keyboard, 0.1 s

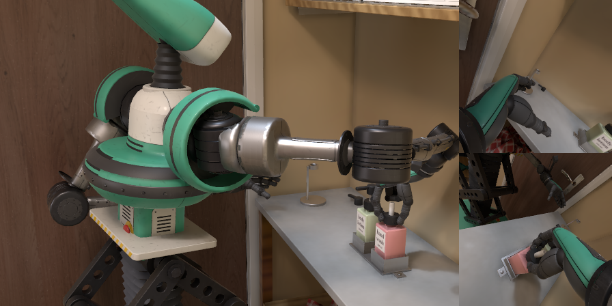R 357 525 1229, 0 100 1, -74 -1 67, 28, tips 15 25 124, 24 66 125, 6 69 125, -10 40 64, -21 39 58. L 103 545 1516, 92 30 -26, -31 14 -94, 96, tips 15 12 123, 21 -106 124, 4 -106 125, -13 -107 122, -28 -104 102. Base. Camera 652, -1 28 96, 100 3 0

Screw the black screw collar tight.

R> a1 e6 x15 index 0 -1 0 middle -1 -2 0 ring 0 0 -1 little 0 1 -1
